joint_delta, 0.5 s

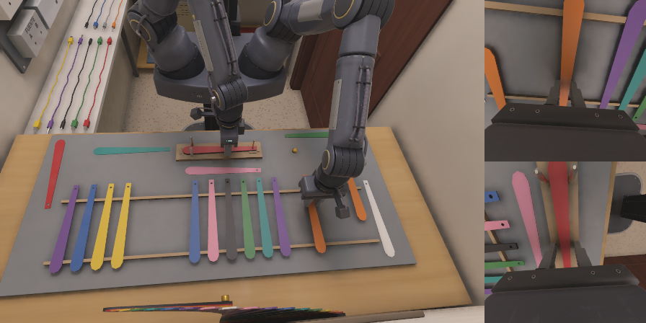R joints -52 52 -27 108 7 34 117, 383 7 865, 0 0 -100, -100 0 0, 35. L joints 0 53 -6 75 -19 52 8, 578 237 857, 0 0 -100, 0 -100 0, 19. Torso joints 529. Base. Camera 857 -36 1552, -52 10 -85, 8 99 7

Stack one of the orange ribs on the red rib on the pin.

R510424485486455579432500 L466424521550484540449494 B500500500
